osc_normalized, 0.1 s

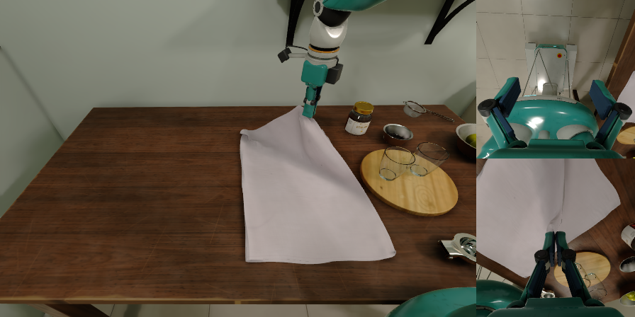R 179 -660 172, 0 -1 -100, -62 -79 1, 2. L 437 -36 232, 0 0 -100, 0 -100 0, 96. Camera 357 -134 506, 1 -72 -69, -100 0 -1

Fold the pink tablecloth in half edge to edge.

[0.097, 0.079, 0.035, -0.004, 0.003, -0.093, 0.98, 0.000, 0.000, 0.000, 0.000, 0.000, 0.000, -1.00]
